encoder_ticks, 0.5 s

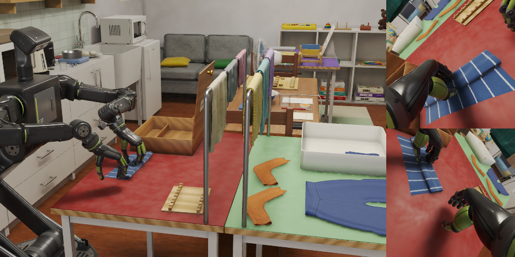R joints 97 66 -102 113 -95 47 -171, 471 -226 834, 0 0 -100, 76 65 0, 50, tips 15 14 125, 21 79 126, 4 80 125, -12 80 122, -27 82 109. L joints 78 19 -85 108 42 -90 85, 475 -9 806, 0 -2 -100, -100 3 0, 22, tips 15 -29 124, 21 -65 126, 4 -65 125, -12 -66 122, -28 -68 109. Torso joints 289. Base. Camera 1137 -1747 1527, -22 93 -30, 97 22 -1
3153,2802,890,3336,970,2587,100,50,15,14,125,21,79,126,4,80,125,-12,80,122,-27,82,109,2933,2267,1079,3277,2531,1021,3018,22,15,-29,124,21,-65,126,4,-65,125,-12,-66,122,-28,-68,109,289,0,0,2048

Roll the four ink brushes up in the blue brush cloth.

3153,2802,890,3337,970,2587,100,50,15,14,125,21,79,126,4,80,125,-12,80,122,-27,83,109,2926,2269,1080,3319,2526,992,3045,22,15,-29,124,21,-65,125,4,-65,125,-12,-66,122,-28,-69,109,289,0,0,2048
